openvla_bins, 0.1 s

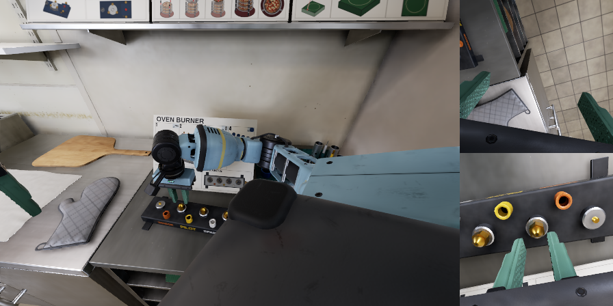R -164 152 553, 0 81 59, -99 -8 11, 28. L -315 104 193, 0 81 59, -57 48 -66, 110. Base. Head -55 36. Camera 538, 0 -81 -59

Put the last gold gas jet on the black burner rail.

142 118 134 130 120 122 65 128 128 128 128 128 128 255 128 128 128 128 128
